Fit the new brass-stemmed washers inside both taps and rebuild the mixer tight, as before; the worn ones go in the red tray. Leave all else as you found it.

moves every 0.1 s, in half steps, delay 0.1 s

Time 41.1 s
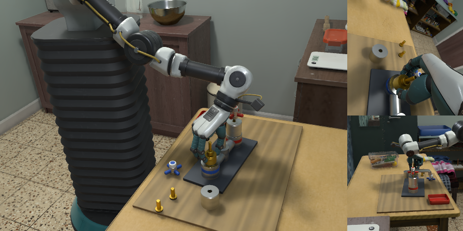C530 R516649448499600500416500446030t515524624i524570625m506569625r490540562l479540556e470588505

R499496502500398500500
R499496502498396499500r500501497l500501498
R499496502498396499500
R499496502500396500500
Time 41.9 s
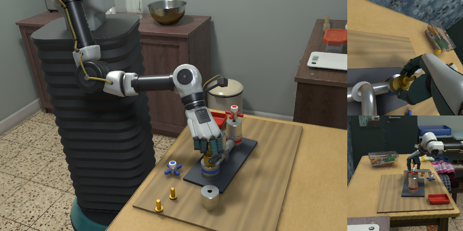C530 R516649448500600500545500411030t515524624i524569625m506569625r490542557l478541552e429606500

R499496504500398500500
R499496504501404498500
R499496502502412499500
R499496502502416501500
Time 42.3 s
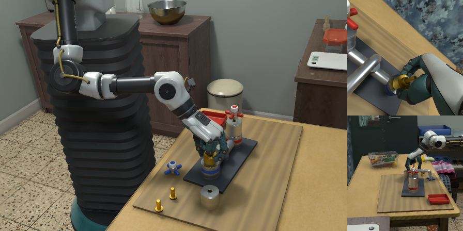C530 R516649448500600499593500464030t515524624i524569625m506569625r490542556l478541551e418598485

R499496502500418500500
R499496502500420500500
R499496502502418501500
R499496502502414501500
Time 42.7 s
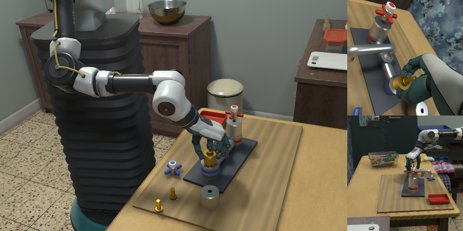C530 R516649448500600499598500522030t515524624i524569625m506569625r490542556l478541551e421591476

R498498501500410500500
R498496501500408500500
R499496502500418500500
R499496502500432500500
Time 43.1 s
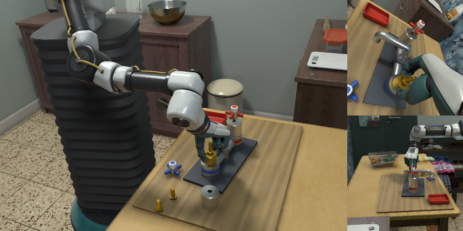C530 R516649448500600500566500575030t516524624i524570625m506569625r490542556l478541551e441586476

R497496503500454500500
R496496505499478502500
R497496503498494501500
Rt498514497r500501500
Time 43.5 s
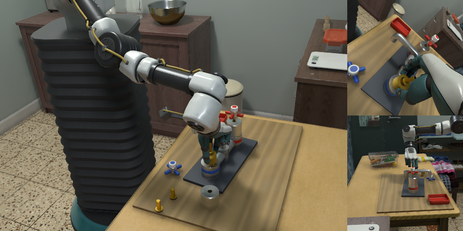C530 R516649448500600501536499593030t516524624i524569625m506568625r490542556l478541551e457578478

hold
R497496503
Rt499513497i499493499m500494498
R497496503500504500500t500507499i500497500m500497499
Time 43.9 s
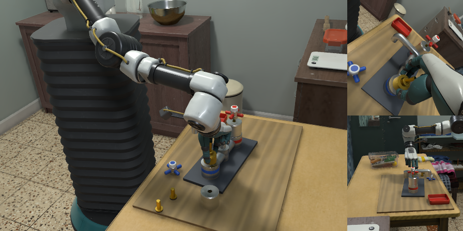C530 R516649448500600500536500593030t515524624i524569625m506568625r490543556l478541551e457579478

R497496503500508500500t501500500i500501500m500501500
R498496501500526500500t500498500i500503500m500502500
R498498501498548499500t500496500i500504500m500504500
R497498503498568499500t500495500i500505500m500506500r500498502l500499501
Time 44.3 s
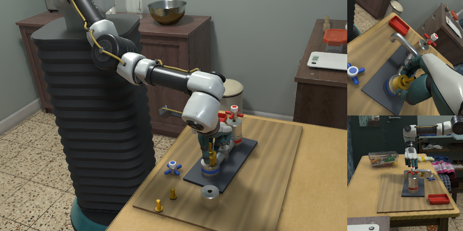C530 R516648448500600500544500590033t515522625i524571626m506570626r490543556l478541551e453581478

R497496503500582500500t500497500i500503500r500498504l501497503
R497494503501588498500m500502500r500497504l501498505
R498496506501588498500r500499506l500500504
R500496506501586498500l500500503
